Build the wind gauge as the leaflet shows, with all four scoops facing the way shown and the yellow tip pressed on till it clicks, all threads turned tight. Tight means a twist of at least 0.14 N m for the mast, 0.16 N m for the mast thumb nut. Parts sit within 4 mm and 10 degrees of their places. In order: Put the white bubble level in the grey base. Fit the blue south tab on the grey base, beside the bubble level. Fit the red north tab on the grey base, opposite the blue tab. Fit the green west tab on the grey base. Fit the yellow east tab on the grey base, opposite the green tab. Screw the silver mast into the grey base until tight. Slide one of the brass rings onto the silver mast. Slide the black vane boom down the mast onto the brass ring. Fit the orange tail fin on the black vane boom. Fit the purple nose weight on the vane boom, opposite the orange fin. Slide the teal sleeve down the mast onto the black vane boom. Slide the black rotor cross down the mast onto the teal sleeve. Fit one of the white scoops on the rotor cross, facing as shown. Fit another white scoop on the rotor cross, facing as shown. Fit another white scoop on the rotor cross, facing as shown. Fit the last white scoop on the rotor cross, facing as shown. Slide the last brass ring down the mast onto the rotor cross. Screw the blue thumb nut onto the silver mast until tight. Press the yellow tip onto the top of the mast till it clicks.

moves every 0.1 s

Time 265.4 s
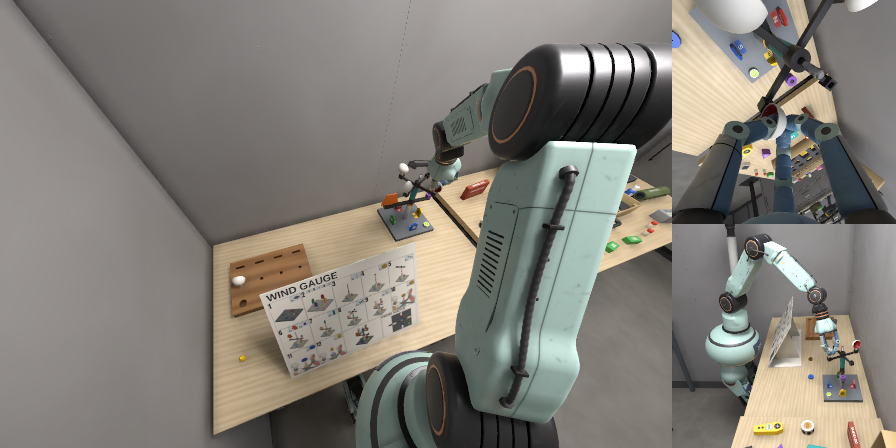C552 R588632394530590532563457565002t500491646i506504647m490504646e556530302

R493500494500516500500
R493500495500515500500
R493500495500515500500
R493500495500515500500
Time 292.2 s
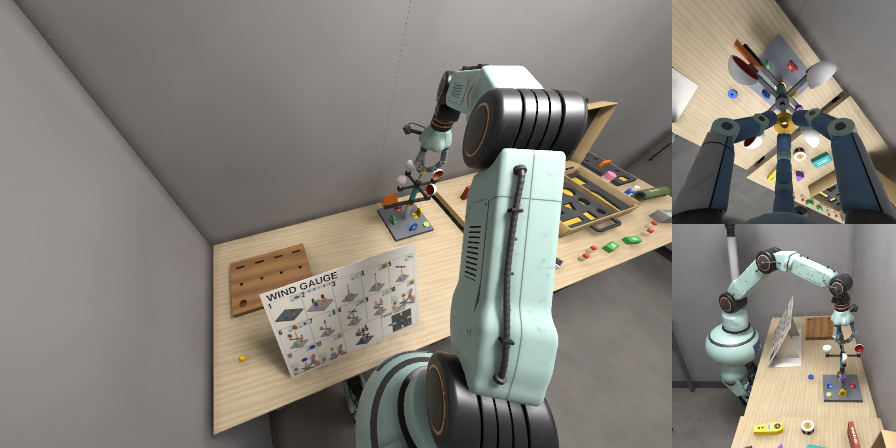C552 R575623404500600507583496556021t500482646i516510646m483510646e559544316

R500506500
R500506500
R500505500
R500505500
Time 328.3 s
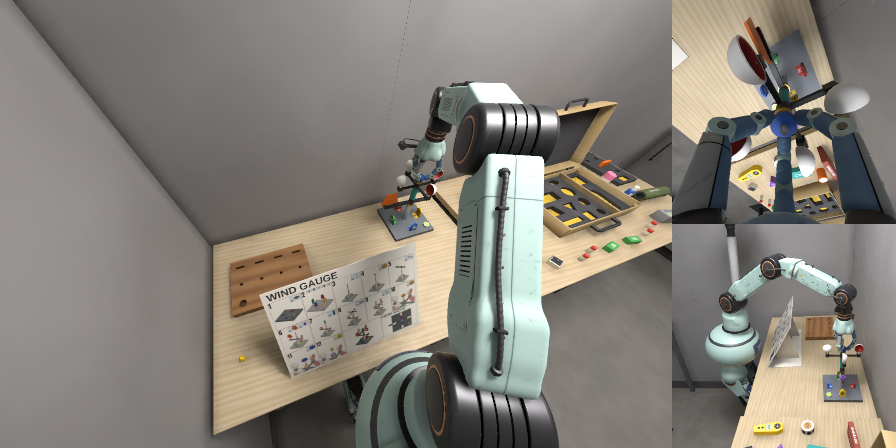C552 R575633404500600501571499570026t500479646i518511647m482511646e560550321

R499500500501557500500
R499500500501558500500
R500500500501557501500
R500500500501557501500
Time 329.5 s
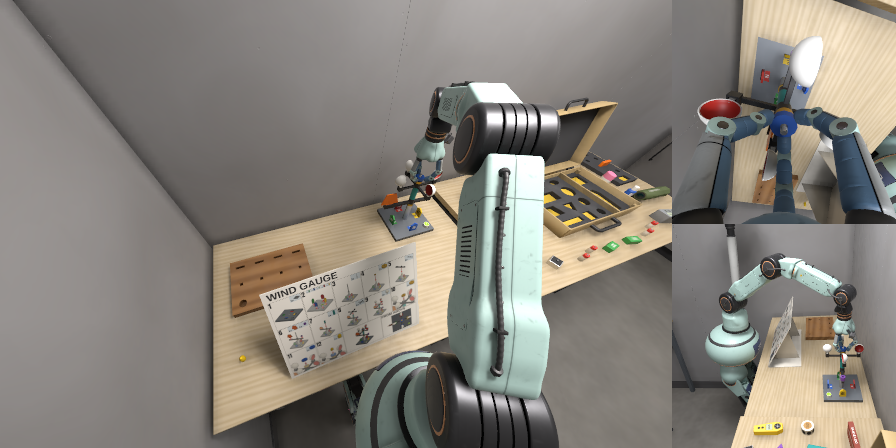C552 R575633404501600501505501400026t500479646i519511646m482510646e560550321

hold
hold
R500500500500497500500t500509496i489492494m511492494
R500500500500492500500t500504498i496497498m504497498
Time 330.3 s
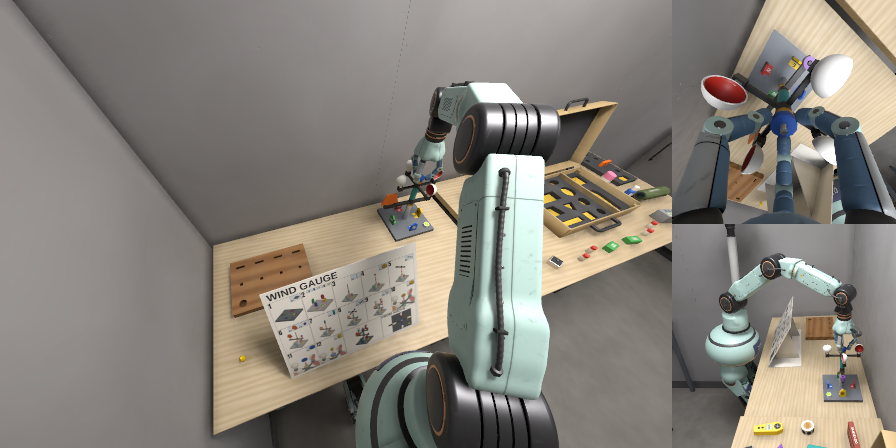C552 R575633404500600501540501408031t500476647i521512647m480511646e560550321

R500500500500446500500i502501500m498502500
R500500500499445500500
R500500500499444499500m499500500
R500500500499445499500m499500500
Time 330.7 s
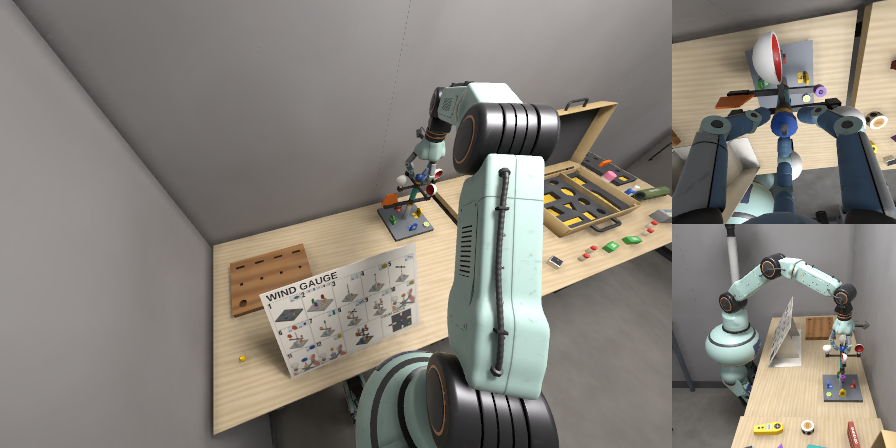C552 R575633404501600501597499477036t500474646i523513647m478513647e559550321

R500500500499446500500
R500500500500445500500
R500500500500445500500
R500500500499445500500
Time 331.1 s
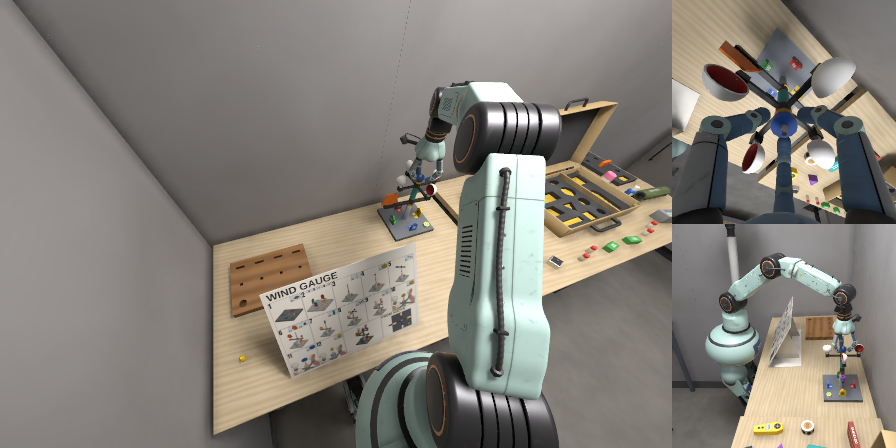C552 R575633404501600502583498556037t500474646i523513647m477513647e560550321

R500500500499445499500
R500500500500445499500
R500500500499445500500
R500500500499447500500
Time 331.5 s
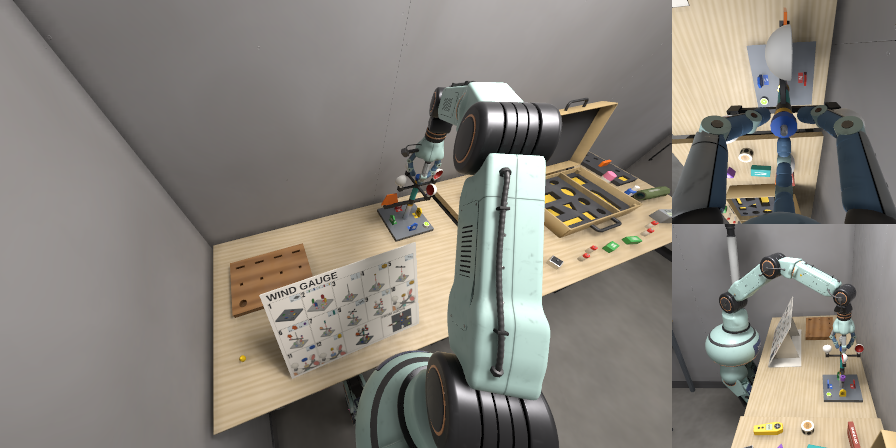C552 R575633404501600501515499599037t500474646i523513647m477513647e560550321

R500500500500453500500
R500500500500463499500
R500500500500478499500
hold
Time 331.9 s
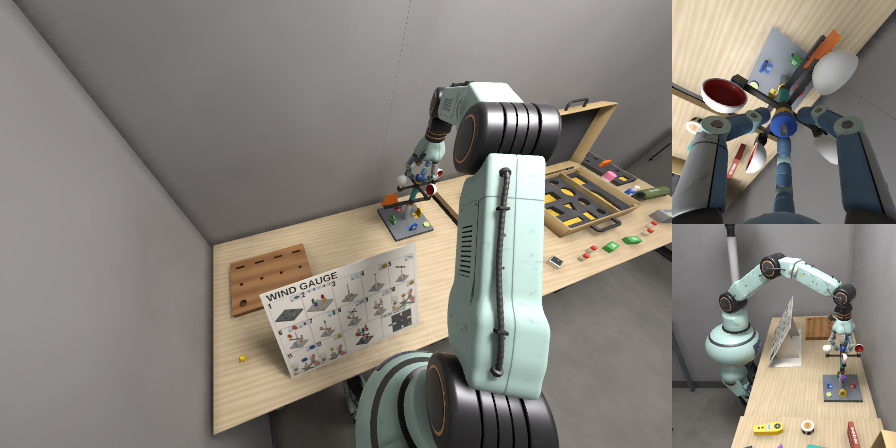C552 R575633404501600502461499592037t500474646i523513647m477513647e560550321

hold
hold
R500500500500502500500t500505500i495498500m504497500
R500500500500506500500
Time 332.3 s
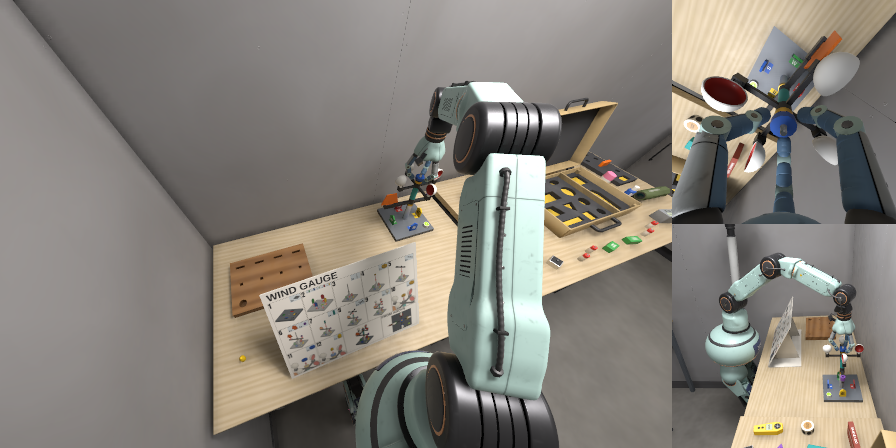C552 R575633404501600502461499592035t500475646i522513647m478513647e560550321

R500500500500514500500t500505500i495498500m504498500
R500500500500522500500t500500501i495497500m505498500
R500500500500529501500t500502499i497498499m503498499
R500500500500535501500t500507497i491495496m508494496
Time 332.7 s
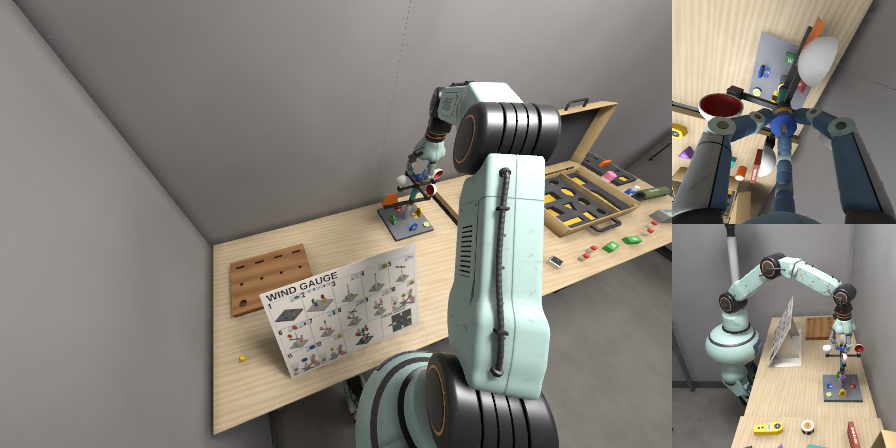C552 R575633404501600502485499599029t500477647i519510647m481512647e560550321

R500501500500536500500t500512494i486493492m513491492
R500500500500536500500t500513495i484493492m514490492
R500500500501536500500t500512495
R500500500501536500500
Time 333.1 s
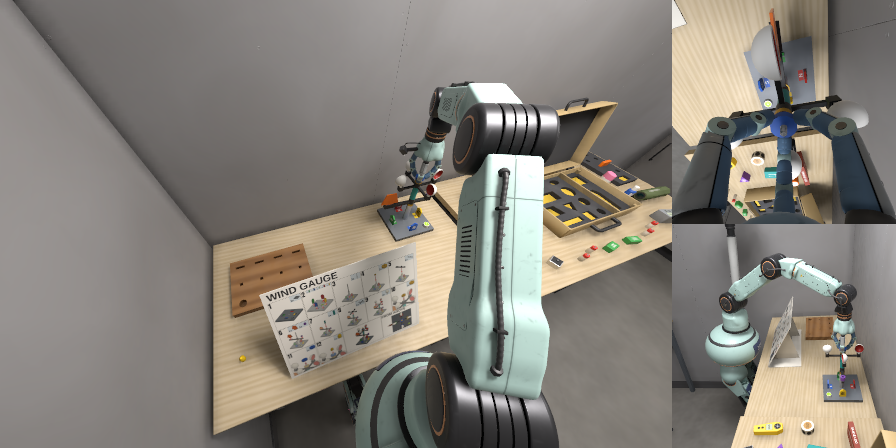C552 R575633404501600501545498589026t500479646i518510646m482511646e560550321

R500499500501536501500
R500500500500537501500
R500500499500537500500
R500499500500536500500
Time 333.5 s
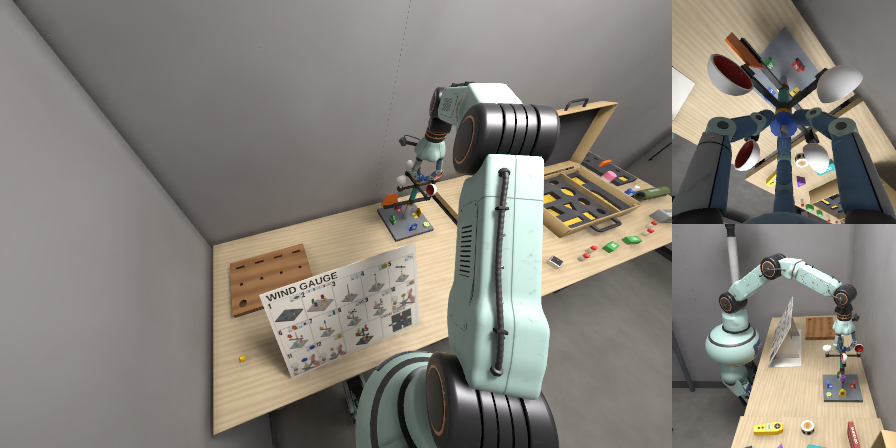C552 R575633404500600501582499558026t500479646i518510646m482511646e560550321

R500499500501536500500
R500500500501536500500
R499500499501536500500
R499499500500536501500
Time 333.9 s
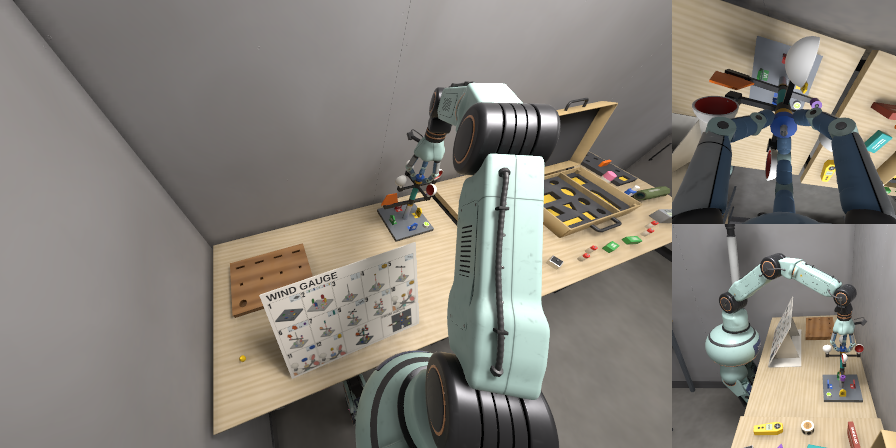C552 R575633404501600501600499500026t500479646i518510646m482511646e559550321

R500499500500537501500m513489492
R500500500501537500500
R500500500501536500500
R500500500500489500500i483496492m511487493
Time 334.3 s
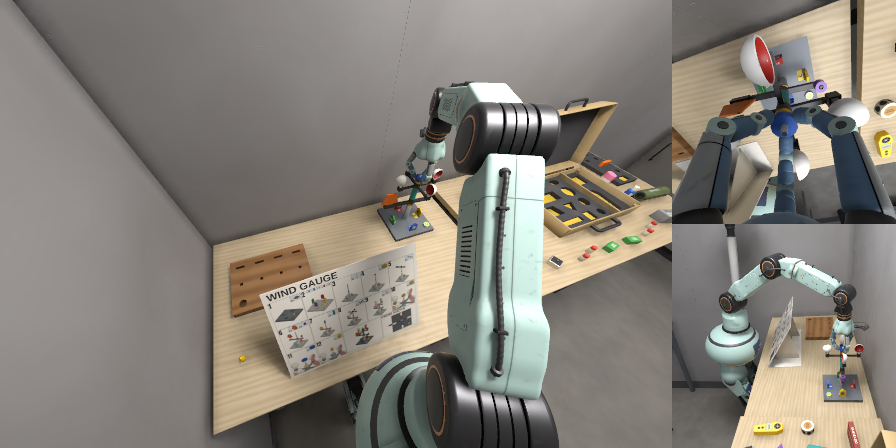C552 R575633404501600502585500448026t500479646i520508647m484513646e560550321

R500500500499474500500
hold
hold
hold
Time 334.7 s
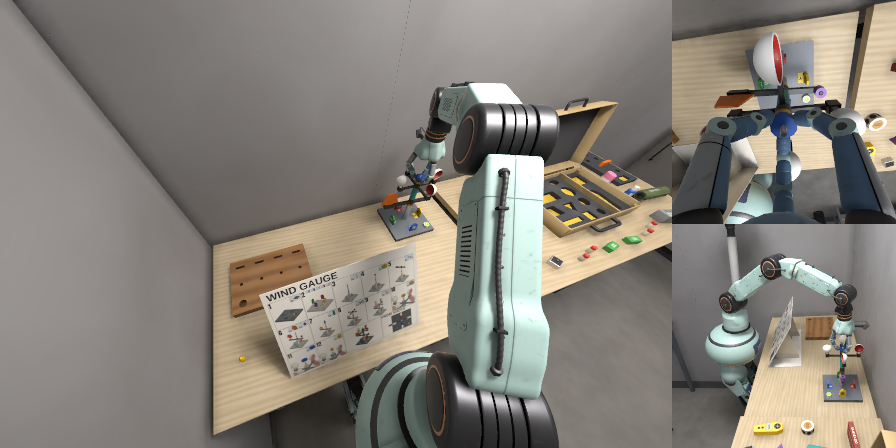C552 R575633404500600501595500468026t500479646i517511646m481510646e560550321

R500500500500503500500t500513494i482492491m516487491
R500499500500506500500t500519490i476487485m523484485
R500499499500508500500t500520490i475487484m524483484
R499500499500510500500i474488484
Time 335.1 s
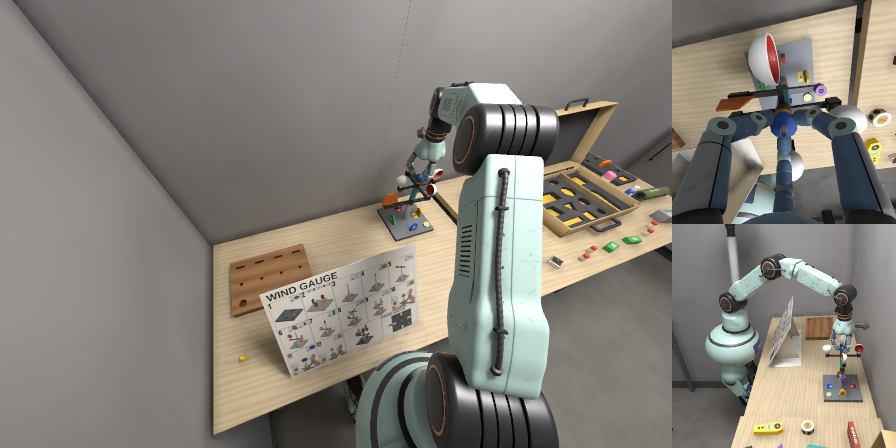C552 R575633404500600501593500463025t500479646i518510646m482511646e560550321

R500499500500511500500t500520490
R500499500500510500500
R500499500501507500500i472490484m521480485
hold
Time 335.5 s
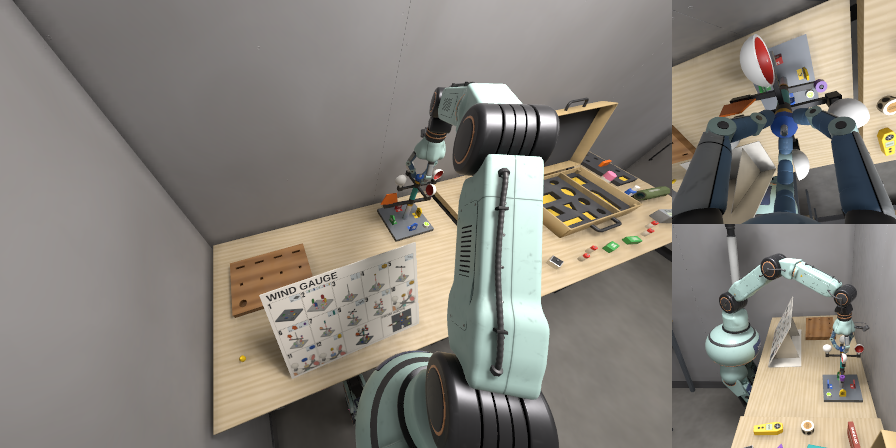C552 R575633404500600501587500450025t500479646i519509646m483512646e560550321

R500499500500501500500
hold
hold
Ri471491483m521479484
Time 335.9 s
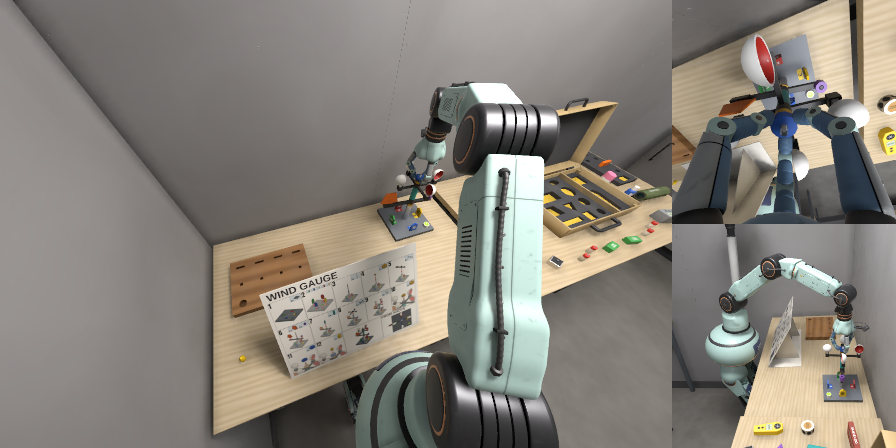C552 R575633404500600501587500450025t500479646i518509646m483512646e560550321

hold
hold
hold
hold
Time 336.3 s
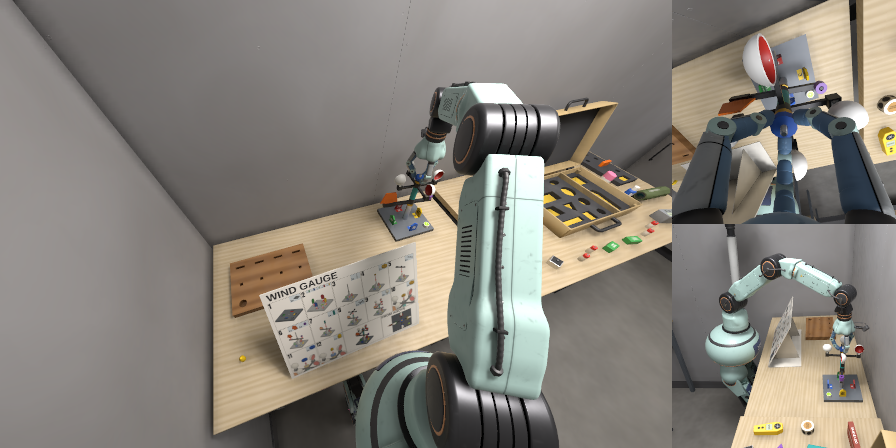C552 R575633404500600501587500450025t500479646i518509646m483511646e560550321

hold
Ri472491483m521479484
hold
hold
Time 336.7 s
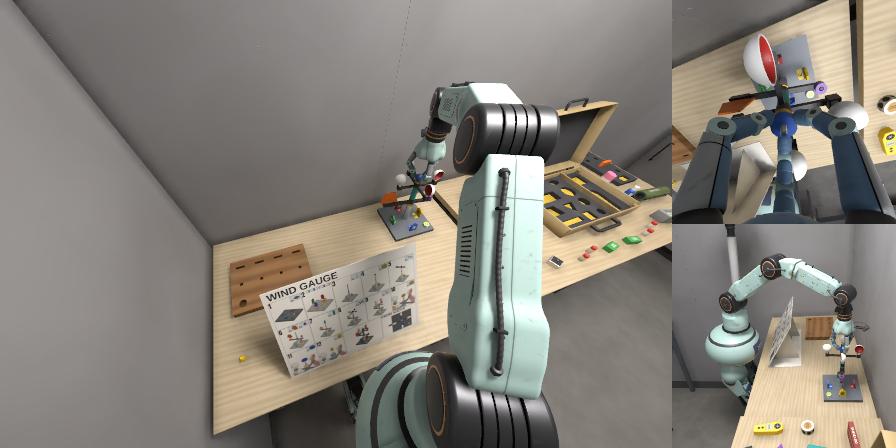C552 R575633404500600501587500450025t500479646i518509646m482511646e560550321

hold
Rt500511495i485495493m512490493
R499498500t500501500i500499500m501500500
Rt500498500i502501500m498501500
Rt500496500i503502500m496501500
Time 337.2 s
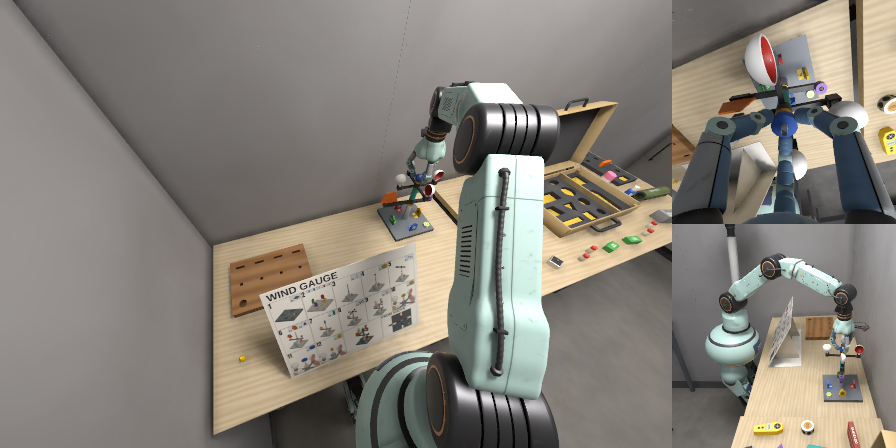C552 R575633404500600501586500450029t500478647i520510647m481513646e560550321

hold
hold
Rt500499500i502501500
Rt500499500i502502500m499501500
Rt500498500
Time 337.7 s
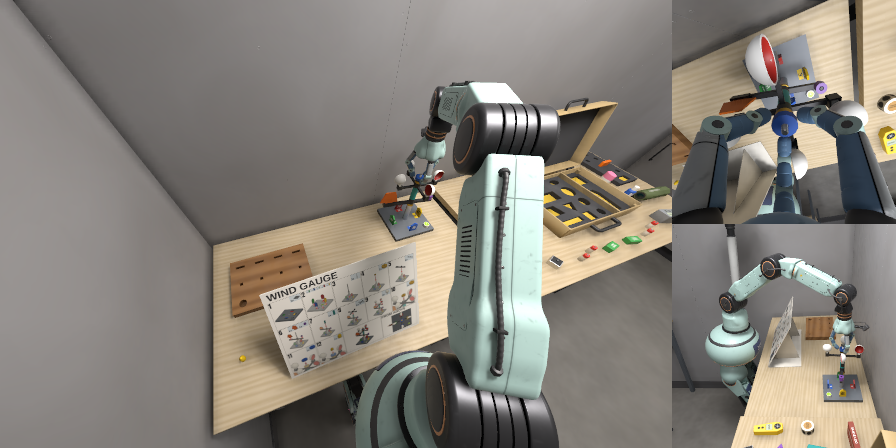C552 R575633404500600501586500449036t500474646i523513646m478513646e560550321

Rm499500500
R500494500
R500484500
R499475498500499500500
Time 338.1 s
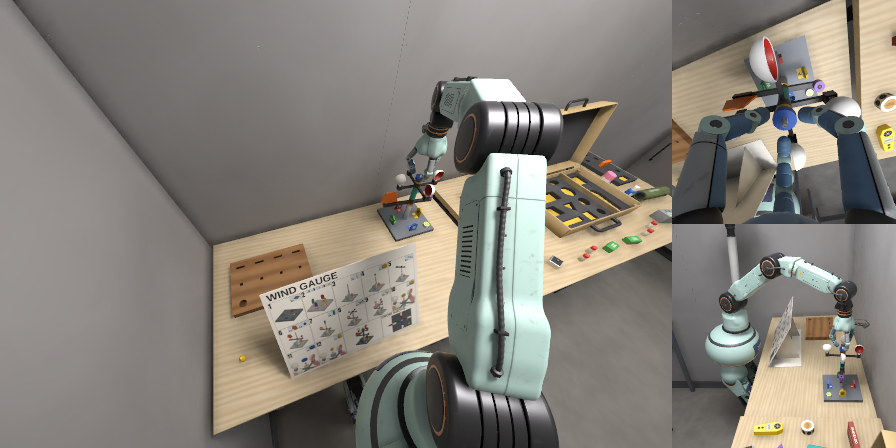C552 R575628404500600501586500449038t500473646i524513647m477513646e560549320

R495470496500498500500
R485472489500495500500
R473479479499492500500
R462486470499489500500
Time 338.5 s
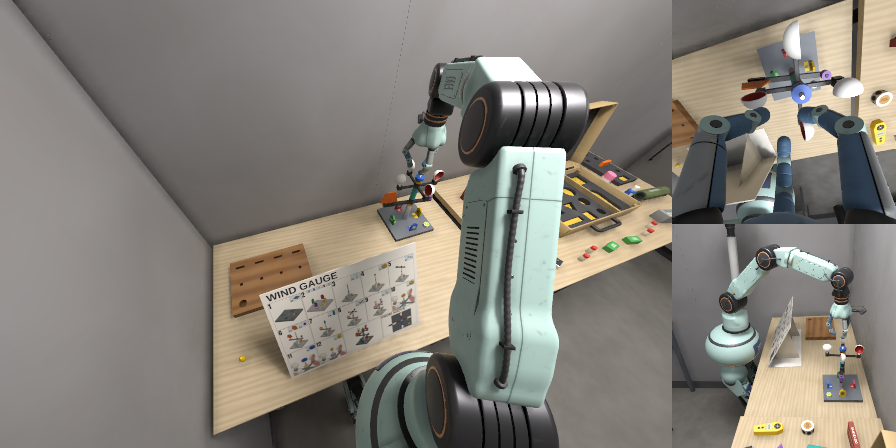C552 R566617398500600501591500458038t500473646i524513647m477513646e556541314

R454493465499486500500
R451499463499484500500
R452503464499482500500
R451506464499481500500
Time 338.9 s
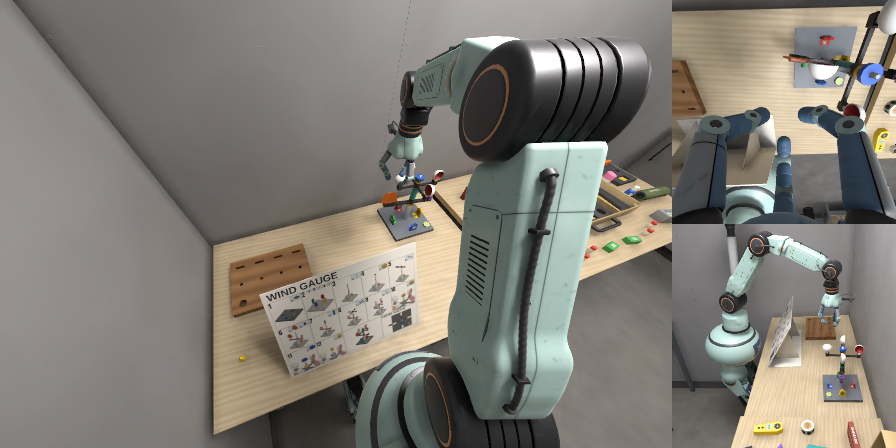C552 R545618382501600501598499482038t500473646i524513647m477513646e547529301

R451508465499480500500
R450509466498478500500
R450509467498478500500
R449510468499477500500
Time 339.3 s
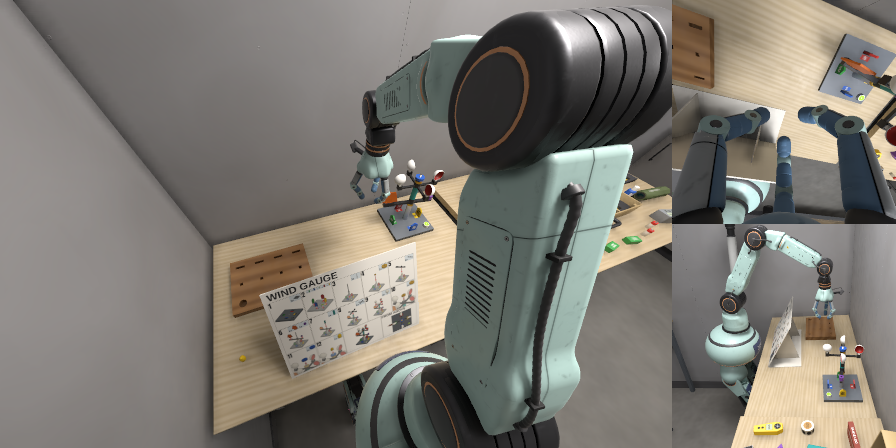C552 R526621368502600499599498510038t500473646i524513647m477513646e539523291

R449510468499476500500
R449511469499475500500
R449512470499474500500
R448513470499473500500
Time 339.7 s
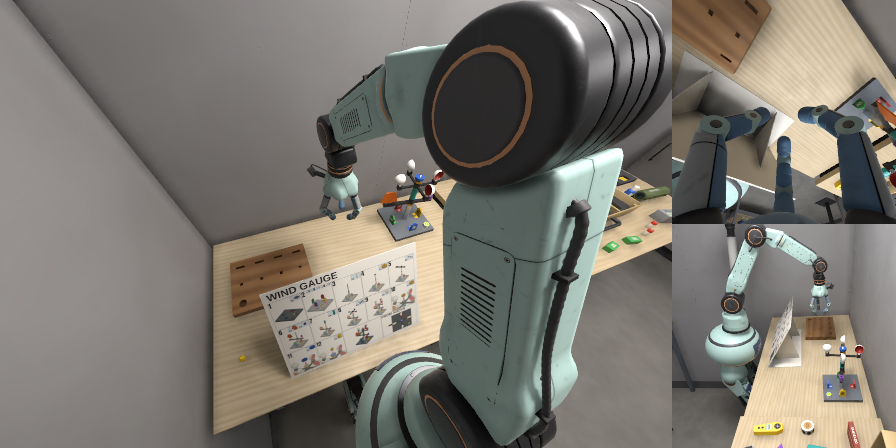C552 R503626355503600500588497547038t500473646i524513647m477513646e532521286

R448513469499474500500
R449513469499474500500
R450514469499474500500
R450515469499473501500
